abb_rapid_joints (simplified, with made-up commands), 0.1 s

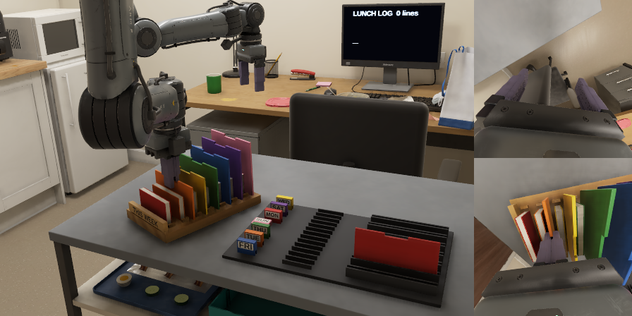R joints -8 15 -57 103 -19 -86 151, 175 9 935, 0 0 -100, 96 28 0, 4. L joints 23 4 11 75 0 -99 -11, 555 350 1048, 0 0 -100, 0 100 0, 94. Torso joints 689. Base. Camera -128 -1056 1410, 38 85 -36, 91 -42 -4
T_ROB_R: MoveAbsJ [-7.9,14.5,-57.4,102.8,-18.6,-86.1,151.1], v10, fine, tool0;
T_ROB_R: g_MoveTo 3.9;
T_ROB_L: MoveAbsJ [23.0,4.5,10.5,75.2,-0.2,-98.6,-11.2], v10, fine, tool0;
T_ROB_L: g_MoveTo 94.0;
Set_torso [689.4];
Set_base [0.0,0.0,0.0];

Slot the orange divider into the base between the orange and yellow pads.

T_ROB_R: MoveAbsJ [-7.8,14.6,-57.5,102.6,-18.5,-86.1,151.2], v10, fine, tool0;
T_ROB_R: g_MoveTo 19.9;
